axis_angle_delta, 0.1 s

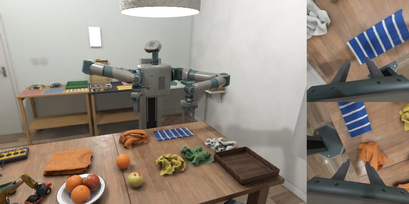R 429 -261 188, 0 0 -100, 87 -50 0, 60. L 488 142 95, 0 1 -100, -39 -92 -1, 60. Base. Camera 1730 -536 712, -91 28 -32, 30 96 0

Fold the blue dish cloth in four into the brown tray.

right position: 0.0 0.0 0.0
left position: 0.5 -4.0 -0.8; rotation: -0.08 -0.05 1.00 6.5; gripper: 5.6
base: 0.0 0.0 0.0
